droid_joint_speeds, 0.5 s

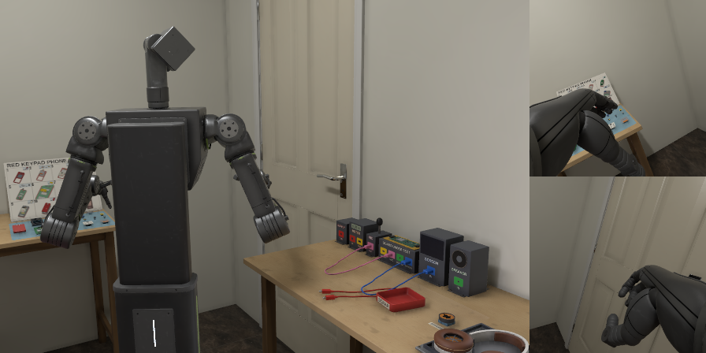R joints -16 23 3 129 1 -42 51, 483 -266 204, 62 24 -75, 76 -42 50, 17, tips 14 18 90, 14 60 92, 6 37 62, -8 34 55, -18 33 50. L joints -18 18 15 129 15 -46 32, 462 317 189, 55 -19 -81, -80 -41 -44, 81, tips 13 10 103, 18 -89 104, 3 -90 105, -11 -90 102, -24 -88 86. Torso joints 820. Base. Camera -1445 -340 623, 98 2 -18, 1 -100 -2

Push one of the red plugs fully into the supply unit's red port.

[0.00, 0.00, 0.00, 0.00, 0.00, 0.00, 0.00, 0.79, 0.000, 0.000, 0.000, 0.000, 0.000, 0.000, 0.000, 0.000, 0.000, 0.000, 0.000, 0.000, 0.000, 0.000, 0.000, 0.10, -0.14, -0.13, 0.00, -0.14, 0.04, 0.01, 0.00, 0.000, 0.000, 0.000, 0.000, 0.000, 0.000, 0.000, 0.000, 0.000, 0.000, 0.000, 0.000, 0.000, 0.000, 0.000, 0.000, 0.000, 0.000, 0.000]
